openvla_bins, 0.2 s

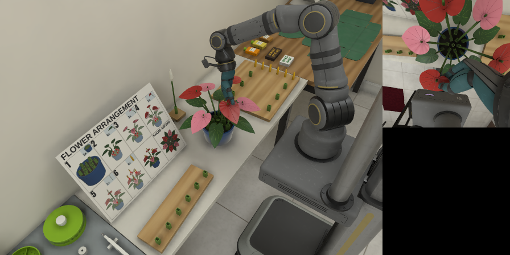R 143 -85 1065, 28 91 -30, 2 31 95, 0, tips 12 32 104, 18 44 105, 4 44 104. Base. Camera 980, -7 -67 -74

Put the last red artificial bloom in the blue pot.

146 126 128 128 128 128 7 128 126 128 128 129 128 128 130 128 128 128 128
